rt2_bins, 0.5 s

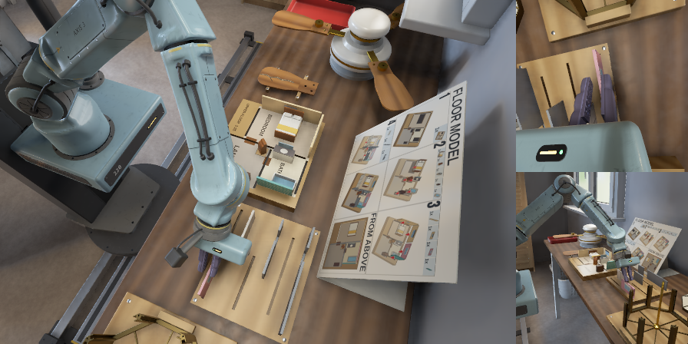R 550 -206 89, 0 -59 -81, -100 1 0, 14. Base. Camera 694 -287 688, -18 47 -87, 93 36 0

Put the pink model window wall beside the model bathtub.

0 129 129 118 128 128 128 205 128 128 128
